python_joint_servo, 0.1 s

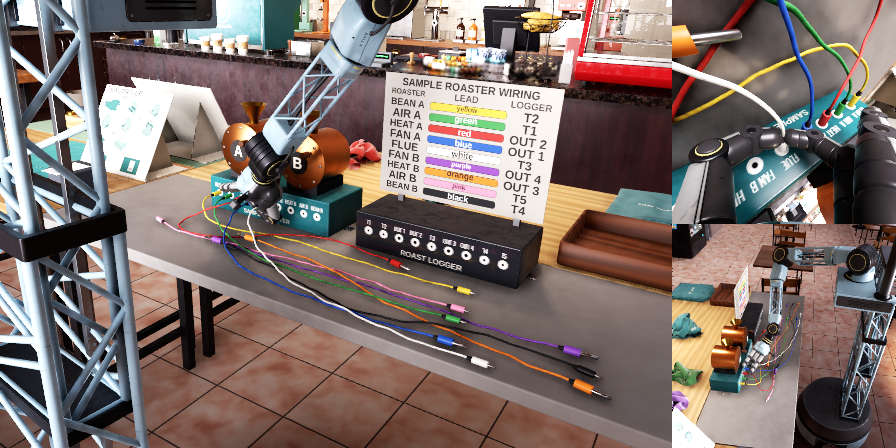R joints 23 98 34 104 -21 -31 -99, 618 271 45, 41 56 -72, -10 81 58, 0, tips 0 -14 156, 30 106 171, 0 10 159, -30 100 174. Torso joints 820. Base. Camera -430 -819 586, 73 57 -36, 62 -78 3
arm.servo_j([0.393, 1.718, 0.586, 1.807, -0.364, -0.540, -1.723])
arm.gripper.move(0.000)
arm.move_thumb(0.000, -0.014, 0.156)
arm.move_index(0.030, 0.106, 0.171)
arm.move_middle(0.000, 0.010, 0.159)
arm.move_ring(-0.030, 0.100, 0.174)
torso.move(0.820)
base.move(0.000, 0.000, 0.000)

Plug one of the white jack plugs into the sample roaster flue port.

arm.servo_j([0.390, 1.716, 0.589, 1.795, -0.365, -0.533, -1.722])
arm.move_thumb(0.000, 0.001, 0.148)
arm.move_index(0.030, 0.109, 0.170)
arm.move_middle(0.000, -0.015, 0.142)
arm.move_ring(-0.030, 0.099, 0.175)
